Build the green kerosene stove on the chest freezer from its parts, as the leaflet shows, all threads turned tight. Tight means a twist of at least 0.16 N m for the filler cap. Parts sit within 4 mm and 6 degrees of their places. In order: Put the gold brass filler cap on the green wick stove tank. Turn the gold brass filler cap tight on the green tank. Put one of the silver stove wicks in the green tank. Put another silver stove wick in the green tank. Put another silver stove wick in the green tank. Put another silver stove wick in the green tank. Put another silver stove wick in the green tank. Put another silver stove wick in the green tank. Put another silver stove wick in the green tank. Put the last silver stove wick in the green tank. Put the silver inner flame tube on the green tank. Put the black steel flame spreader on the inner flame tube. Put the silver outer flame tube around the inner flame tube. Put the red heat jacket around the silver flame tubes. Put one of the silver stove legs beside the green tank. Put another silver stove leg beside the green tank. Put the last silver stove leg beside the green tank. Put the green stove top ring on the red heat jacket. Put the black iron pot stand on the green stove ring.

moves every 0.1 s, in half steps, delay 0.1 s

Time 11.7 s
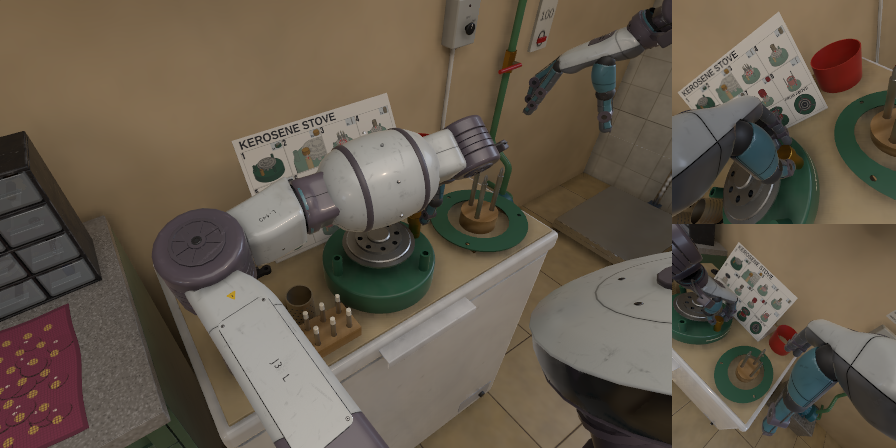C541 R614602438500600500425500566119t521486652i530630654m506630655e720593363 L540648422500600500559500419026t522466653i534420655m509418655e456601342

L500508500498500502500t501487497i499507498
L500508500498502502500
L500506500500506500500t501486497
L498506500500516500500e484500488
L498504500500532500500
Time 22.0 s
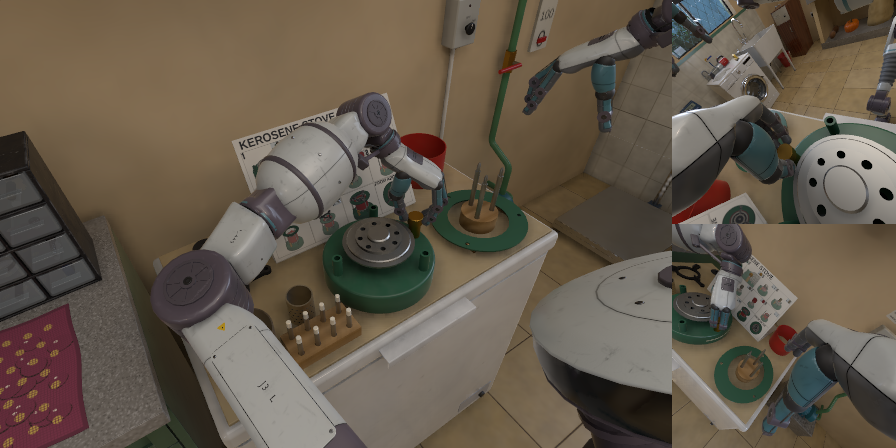C541 R614602438500600500425500566119t521486652i530630654m506630655e720592363 L539650422500600500401500510027t522467653i534419654m508420655e450618341

L500496500500482500500e489488489
L500498500500452500500i500499500m500499500
L500500500500420500500t500501500i500499500m500499500e451458446
L500500498500408500500t500503500i500497500m500496500
L499498496502412500500t500504500i500496500
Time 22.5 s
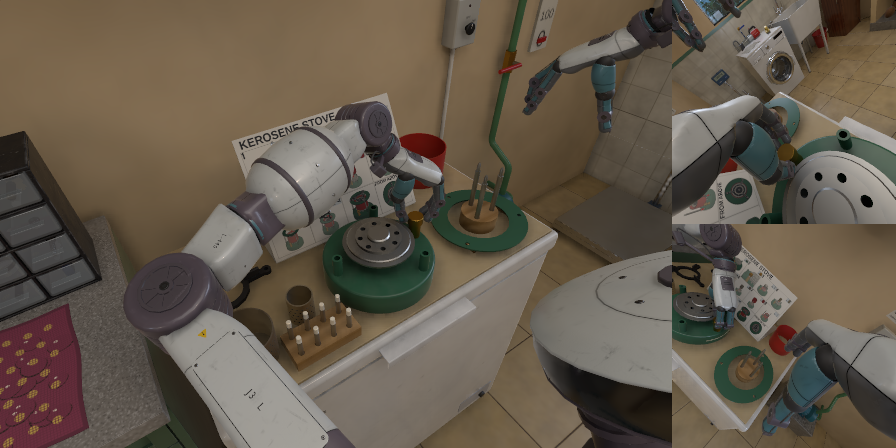C541 R614602438500600500425500566119t521486652i530630654m506630655e720593363 L539650422499600499405499470031t522469654i534417654m508418655e445614335

L502502498504418499500m500497500e472436453
L502502500504420499500t500501500m500497500
L500502500502422500500e501424474
L500500498502422500500
L500500498502422500500e513474504
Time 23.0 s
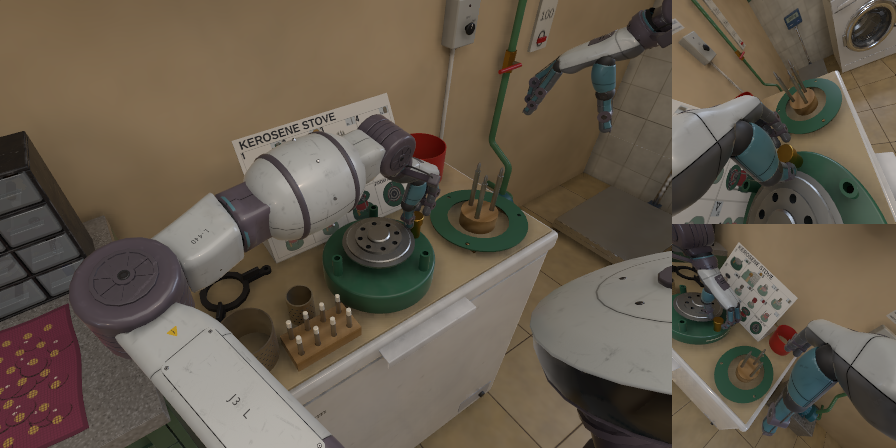C541 R614602438500600500425500566119t521486652i530630654m506630655e720592363 L540650422499600499441499419038t522472654i534413654m508413655e440597325

L502500498502420500500e514530528
L500504500502412502500i500499500e524548547
L500504502502404502500
L502500502501398504500e570468559
L504498501501394504500
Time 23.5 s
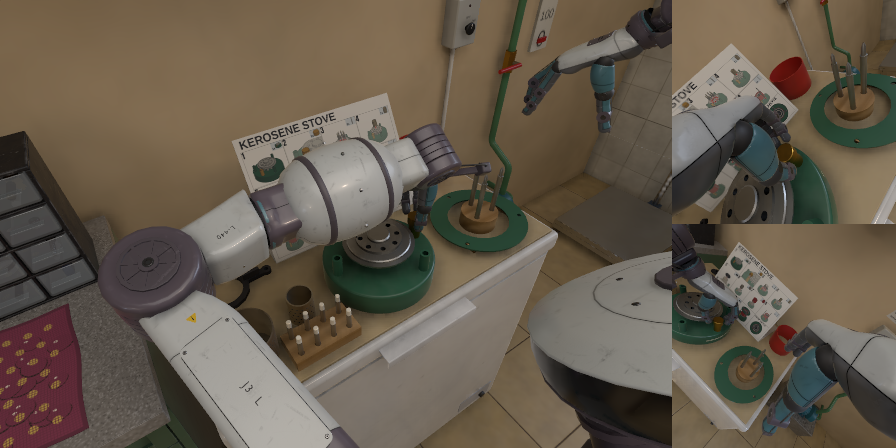C541 R614602438500600500425500566119t521486652i530630654m506630655e720593363 L539650422502600500519499402039t522472654i534413654m508412655e445598331

L504500499501392504500e599442564
L502502500499392504500e603448561
L500500500499392504500e612432552
L500502500499392504500e618422541
L500498502499390506500e616432535
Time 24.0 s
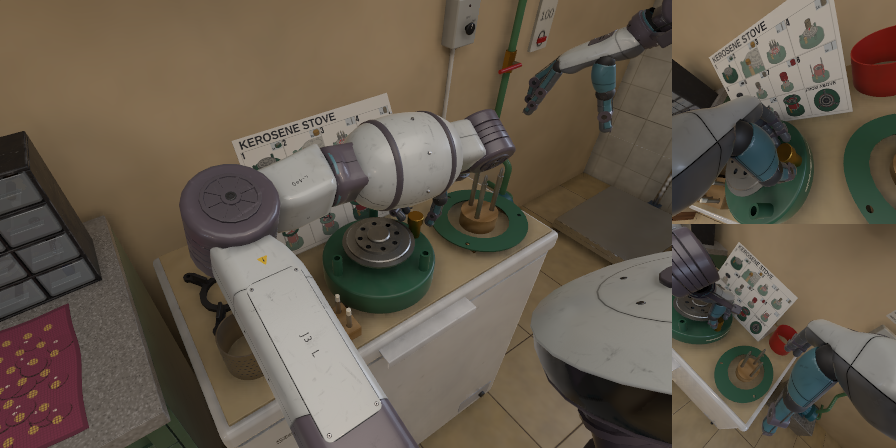C541 R614602438500600500425500566119t521486652i530630654m506630655e720592363 L540650422502600500586498448039t522472654i534412654m508412655e467586345

L502498500497390504500e611448532
L502498500496392503500
L498498500498394502500m501500500e567504532
L498502500498410502500e553500521
L500502500496432503500e574446498
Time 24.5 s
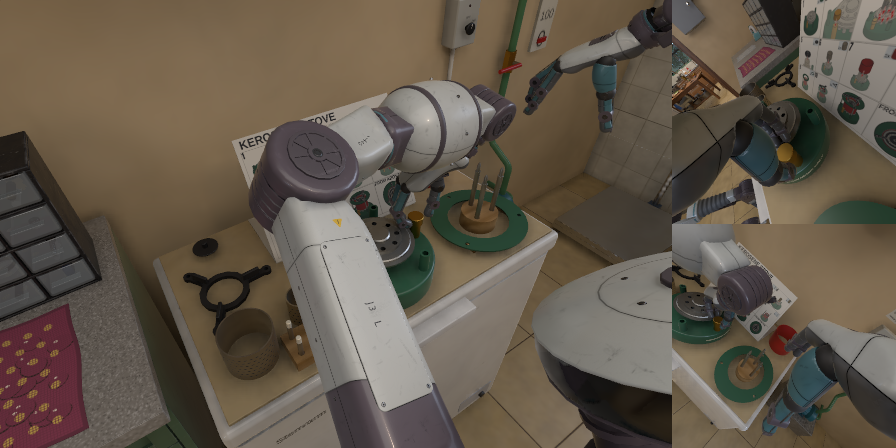C541 R614602438500600500425500566119t521486652i530630654m506630655e720592363 L540650422501600501592499538039t522472654i534412654m509413655e489577353

L502500498496448503500e606402478
L502496498498454500500e623394470
L500496500500458500500e613422473
L498498502502472500500e571460487
hold
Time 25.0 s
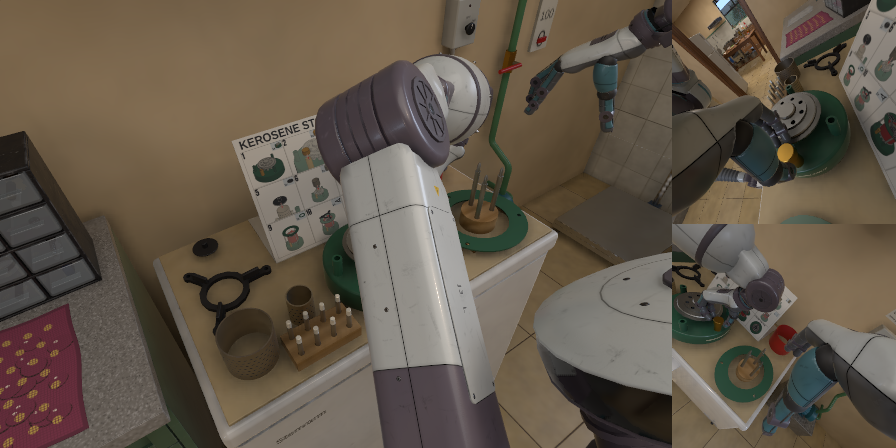C541 R615601437500600500425500566119t521486652i530630654m506630655e720592363 L540650421499600500561500579039t522472654i534413654m510413655e513558349

hold
L498500500
hold
hold
hold
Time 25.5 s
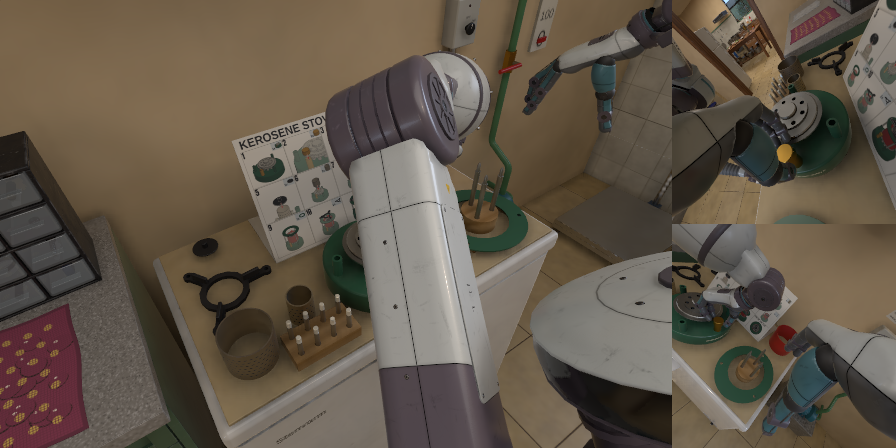C541 R614601438500600500425500566119t521486652i530630654m506630655e720592363 L540650422500600500559500581039t522472654i534413654m510413655e516557348

L500502500
hold
L500502500
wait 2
L500500500500502500500t500495500i500503500m500504500
L500500500500506500500t500494500i500504500m500505500e490504501
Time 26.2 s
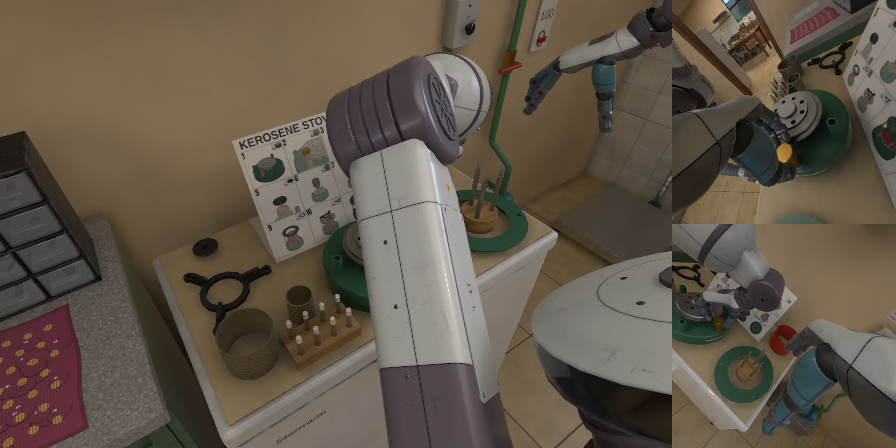C541 R614602438500600500425500566119t521486652i530630654m506630655e720592363 L540650422500600500559500580038t522472654i534413654m510413655e516557348

L500500500500508500500t500494500i500504500m500505500e484508504
L498502500500508500500t500495500i500504500m500505500e480510505
L498502500500510500500t499500500i500504501m500502500e482508502
L500500500500514500500i500504500m500500499e482508502
L500500500500522500500t500497499i500501500m500502499e474510501
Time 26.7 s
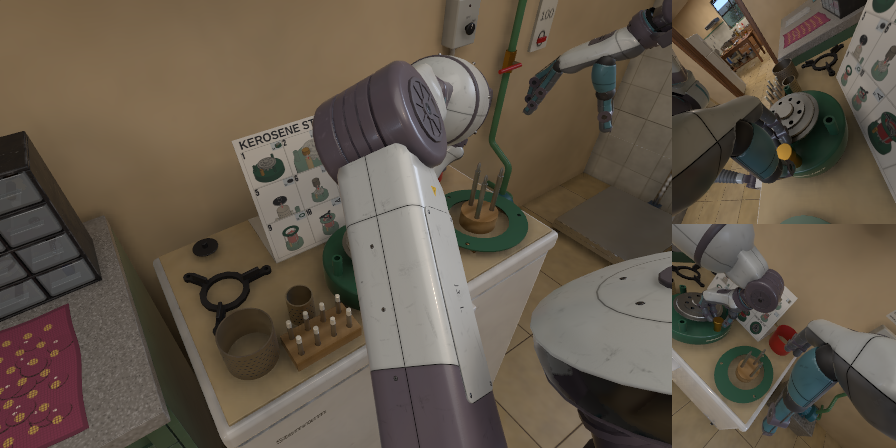C541 R614602438500600500425500566119t521486652i530630654m506630655e720592363 L540650422500600500565500576029t522468654i534419655m509418655e513558349

L500500500500536500500t500491498i499502499m499504499e460514503
L500502500498564500500t501487497i499504498m499506498e426532504
L500502498498594500500e392554504
L500502498500610498500t500487497i499506498m500506498e378560496
L500500498502614498500t500486497e388540480
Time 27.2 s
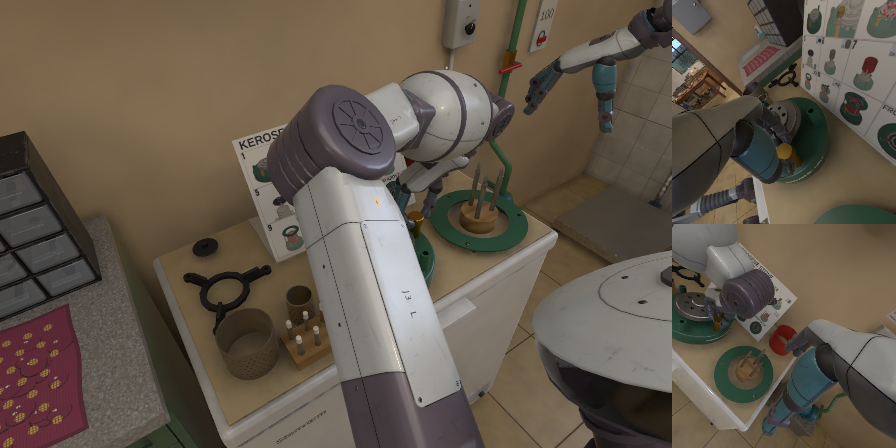C541 R614602438500600500425500566119t521486652i530630654m506630655e720592363 L540650422499600499595501532026t523466653i534419654m509419654e499565350

L500500498502614498500t500485496i499507498m500507498
L500498498502614500500i499506499
L500500498500614500500t500485496e387536454
L498500500500614498500
L496500501499614496500e381550441
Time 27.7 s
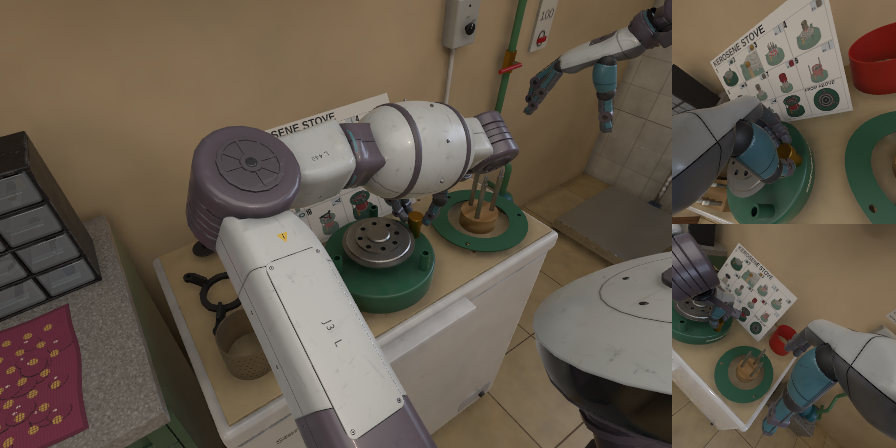C541 R614602438500600500425500566119t521486652i530630654m506630655e720593363 L540651421498600499579501439026t522465653i533419655m509419655e473572342

L498500500501614496500
L498500498501610496500e401552438
L498500500499604496500
L498500500499594496500e434556458
L498500500499586496500
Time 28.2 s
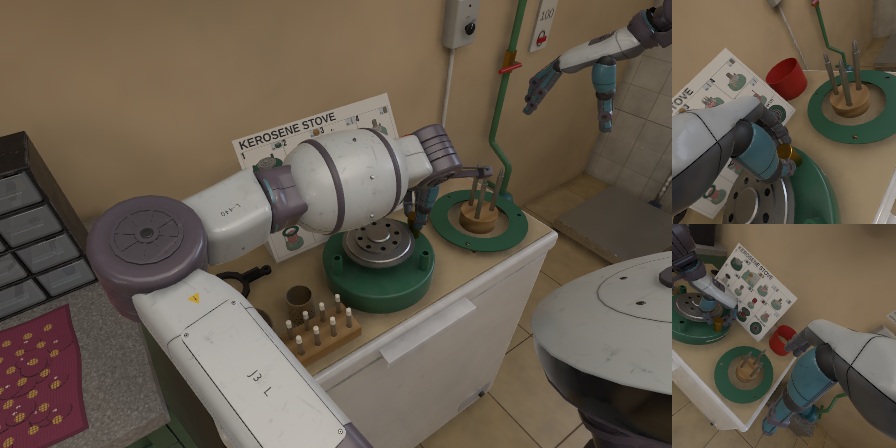C541 R614601438500600500425500566119t521486652i530630654m506630655e720593363 L540651421498600499497499400026t522466653i533419655m509420654e448584328

L498500500499582496500e461552479
L500500502499580496500t498485496
L500498502499578496500
L500498502497578496500
L500498502498582498500
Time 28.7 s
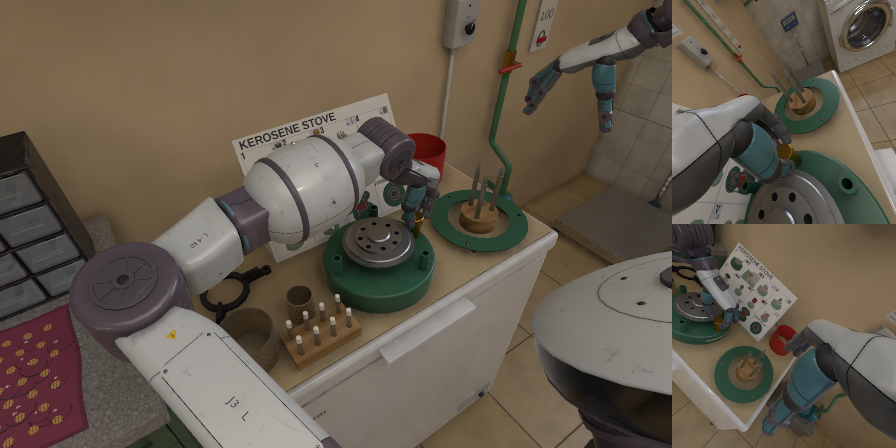C541 R614601438500600500425500566119t521486652i530630654m506630655e720592363 L540651421498600501439500421026t521466653i533419655m509420654e439599325

L500498502498584498500e519570540
L500498502498588498500
L500498502498594498500e553548564
L502498502498594498500
L502498502498564498500
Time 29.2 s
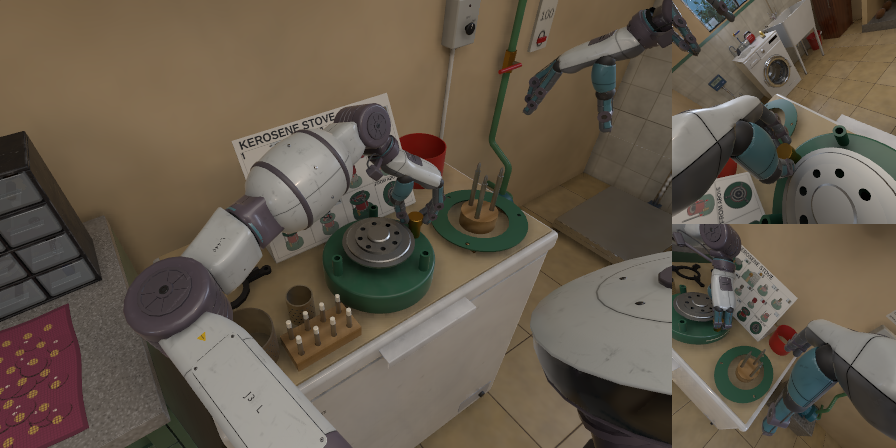C541 R614601438500600500425500566119t521486652i530630654m506630655e720592363 L539651421500600501400500491026t521465653i533419655m509419655e444615335

L502498502496528501500
hold
hold
Lt499488497m500506498
Lt498490498i500505499m500505499
Lt499492498i500504499m500504499
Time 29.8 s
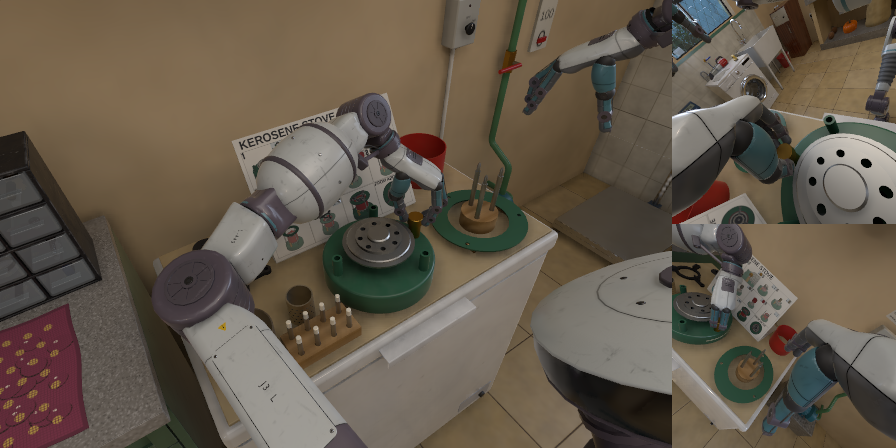C541 R614602438500600500425500566119t521486652i530630654m506630655e720592363 L539651422500600500401500511026t521466653i533419655m509419654e451618341

L502498500500496500500t500497500i500501500m500501500
L502498500500494500500t500499500i499500500m500500499
L500498500500490500500t500500499i499499500m500499500
L500500500500482500500i500499500e484488484
L500500500500452500500t500500499i500498500m500499500
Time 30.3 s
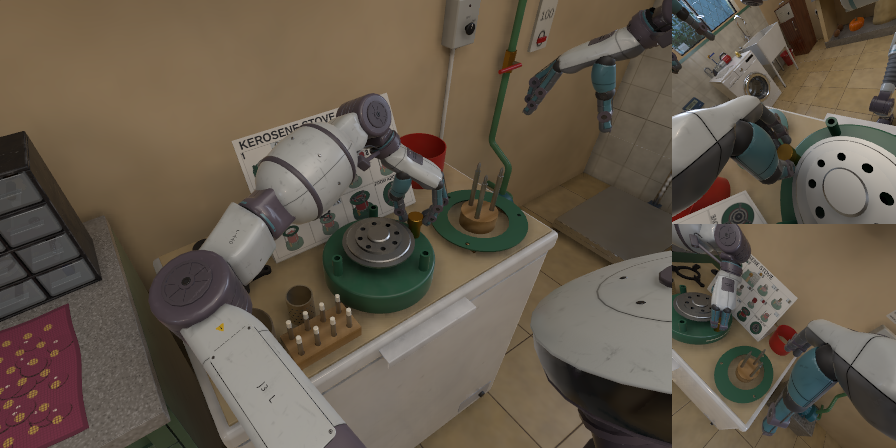C541 R614602438500600500425500566119t521486652i530630654m506630655e720592363 L539651422500600500400500506029t521468653i533418655m509418655e450618340

L500500500500420500500t500502500i500496500m500497500e451458446
L500498498502408500500t500504501i500495500m500494500
L501498496504412499500t501504501
L501500496502416500500m500498500e474434455
L500502498502420500500t501504500
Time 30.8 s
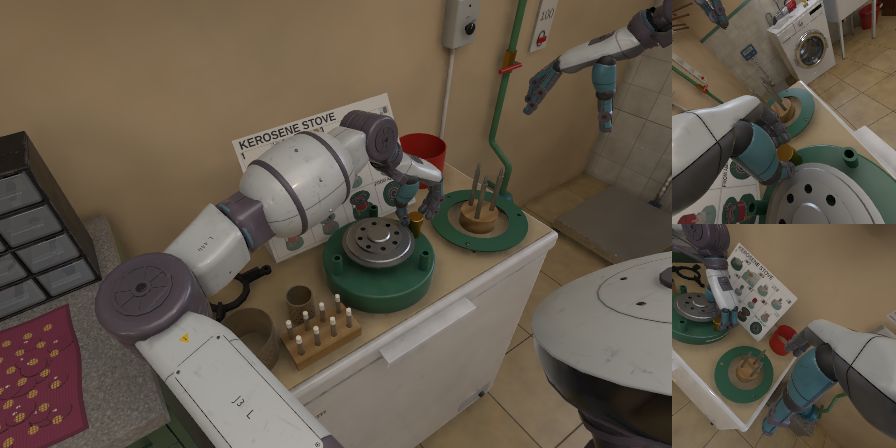C541 R614601437500600500425500566119t521486652i530630654m506630655e720592363 L540650422499600499417499444037t521470653i533413655m509412655e441608329

L500500500502422500500t501504500e501424474
L500502498502422500500
L500500498502422500500e510476503
L502500500502420502500t499500500e512528527
L502504500502412502500t499498500e524546547
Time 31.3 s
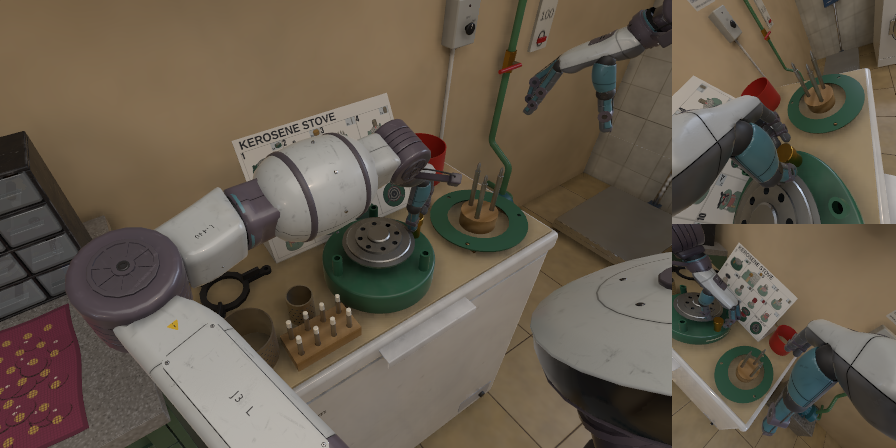C541 R614601438500600500425500566119t521486652i530630654m506630655e720592363 L539650421500600499465499406040t522474653i534412655m509413655e441592324

L500502502502404502500
L502500502503398504500
L504498499501394504500e583454562
L504500499499392504500e599442564
L502500502499392504500e607446563
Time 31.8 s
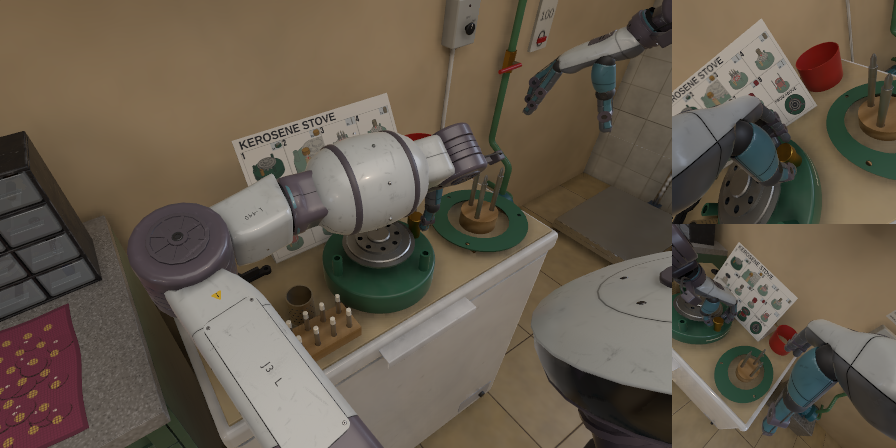C541 R614602438500600500425500566119t521486652i530630654m506630655e720592363 L540651421502600500553499415038t521472653i534412655m509413655e452594337

L500500502499392506500e614434554
L500502500499392504500e615432543
L500496500499390504500e612436536
L502498500499392504500e609446530
L502500500499392504500m500498500
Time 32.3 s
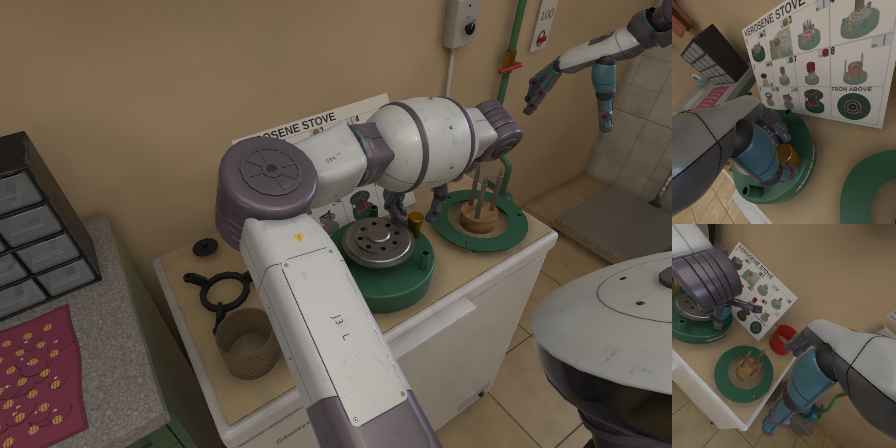C541 R614602438500600500425500566119t521486652i530630654m506630655e720592363 L540651422501600501599499484038t521472653i534412655m509414654e477579348

L500502500498394502500e565512534
L498502500498412500500e547506522
L498502500498438500500e564452500
L502500498498454500500e590408480
L504498497498460500500e609400473
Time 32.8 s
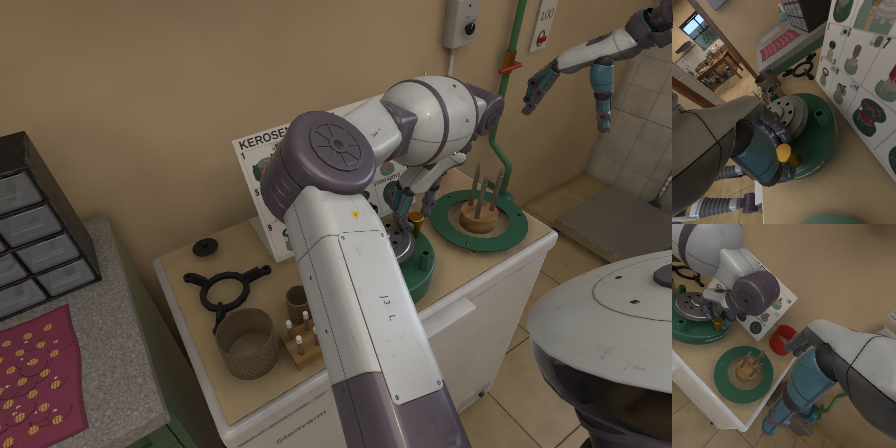C541 R614602438500600500425500566119t521486652i530630654m506630655e720592363 L539651422500600500580500560038t521472653i533414655m509413654e494574353

L500496498500460500500e608420476
L496498501500466500500i500498500e588448482
Li500498500
L498500502i501497500
L498500500500500500500
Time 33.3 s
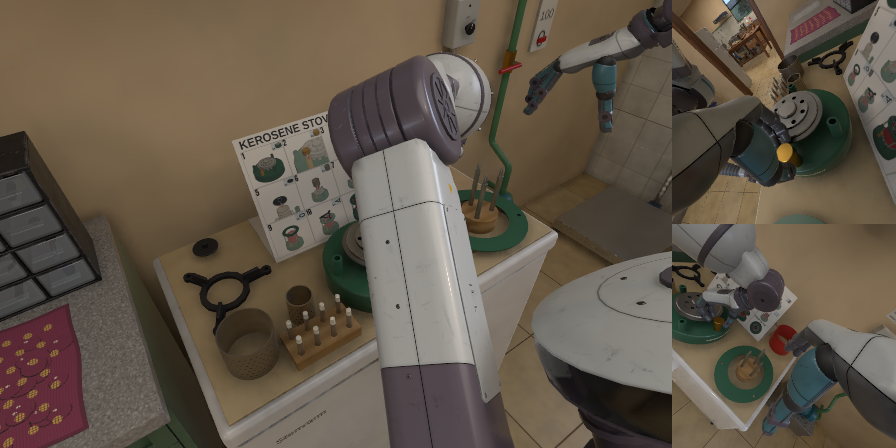C541 R614602438500600500425500566119t521486652i530630654m506630655e720592363 L540650422499600500559500581038t521472653i533414654m509412654e517557348

hold
Lt500498500i500498501
L500502500500502500500t500495500i500503501m500504501
L498502500500506500500t500495500i500504500m500504500e490502501
L498502500500508500500t500495500i500506500m500505500e484506502
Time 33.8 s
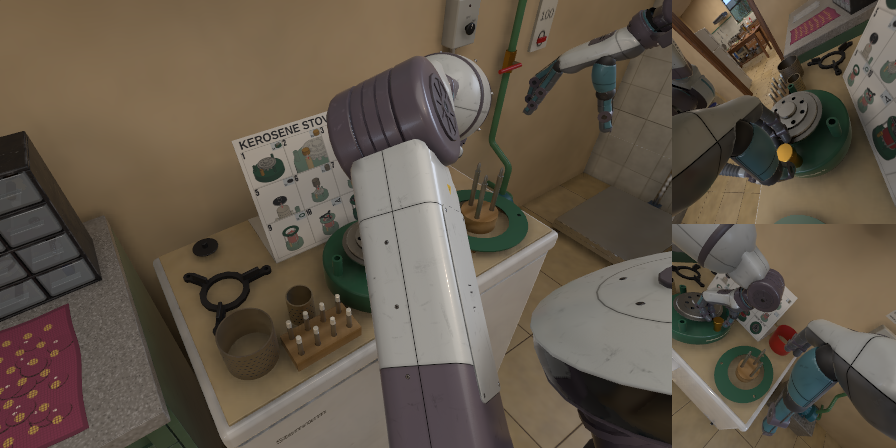C541 R614602438500600500425500566119t521486652i530630654m506630655e720592363 L540650422499600500560501580033t521469653i534415655m509414655e517557348

L498502500500508500500t500500499i500506500m500506500e480508503
L500502498500510500500t500500499i500505500m500505500e482508502
L500500500500512500500t500497499i500502499m500501499e482506500
L502500500500520500500t501486498i499504498m500503498e476508501
L500500500500530500500t502478495i498508497m499507497e464512501
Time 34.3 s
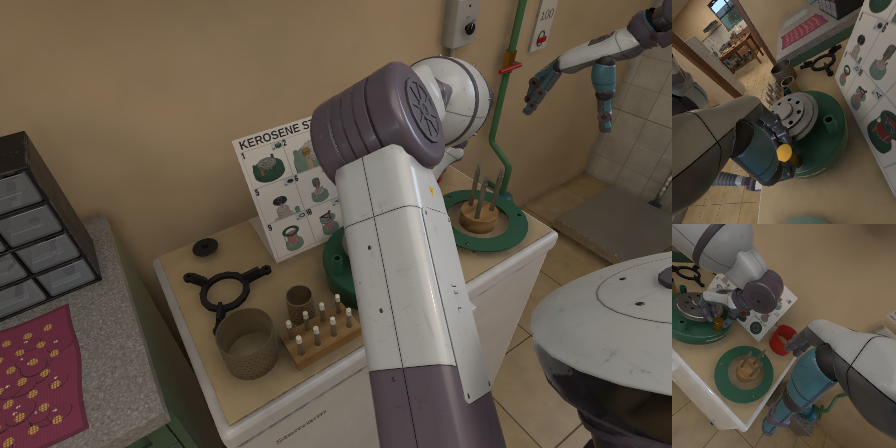C541 R614601438500600500425500566119t521486652i530630654m506630655e720592363 L539651422499600500567500574028t521469653i534420655m509419654e512558349

L500502498500558498500t502475493i498511497m499510496e432528503
L500502498498588498500i498512497e398550503
L500500498500608498500e379562500
L500500498502612500500e387548487
L500500498502612500500t501477493
